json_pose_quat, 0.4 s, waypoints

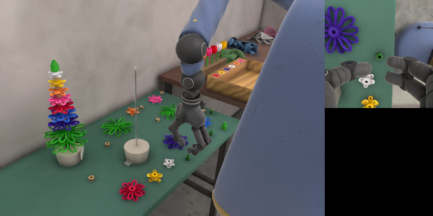R 448 -43 59, -1 -1 -100, -99 -14 1, 23, tips 0 -24 159, 15 22 160, -15 22 160. Camera -119 553 674, 67 -56 -49, -63 -78 3
{"arm": {"position": [0.448, -0.043, 0.059], "rotation": [0.006, 0.756, -0.655, -0.001], "gripper": 0.023, "thumb": [0.000, -0.024, 0.159], "index": [0.015, 0.022, 0.160], "middle": [-0.015, 0.022, 0.160]}}

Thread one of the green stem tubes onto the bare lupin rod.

{"arm": {"position": [0.449, -0.043, 0.001], "rotation": [0.006, 0.755, -0.655, -0.001], "thumb": [0.000, -0.023, 0.158]}}
